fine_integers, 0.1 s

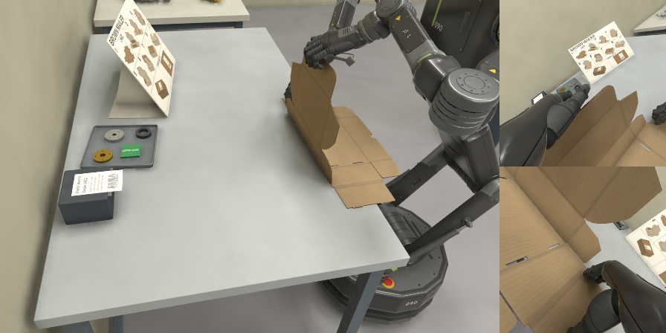R 345 -248 815, 3 1 -100, 93 36 3, 96, tips 15 -13 123, 21 106 124, 4 107 125, -13 107 122, -28 104 102. L 399 -13 1067, 6 -24 -97, -94 30 -13, 0, tips 65 -96 80, 23 -80 105, 5 -84 111, -13 -79 106, -31 -69 91. Base. Camera 832 907 1551, -19 -74 -65, -98 21 4
34530,-24769,81505,17628,25769,355,9600,1538,-1294,12278,2106,10583,12417,418,10734,12523,-1253,10672,12162,-2813,10438,10221,39902,-1317,106738,17740,-24620,3507,0,6451,-9582,7985,2344,-8013,10452,467,-8416,11138,-1333,-7863,10560,-3120,-6865,9124,0,0,0

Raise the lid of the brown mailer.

34395,-24914,81073,17783,25787,180,8919,1637,-894,12378,2112,10562,12425,364,10376,12623,-1256,10666,12164,-2815,10434,10224,34264,-2509,105933,16358,-25222,2849,0,6412,-9574,8014,2342,-7914,10552,469,-8429,11142,-1318,-7880,10528,-3117,-6861,9127,-9,10,2
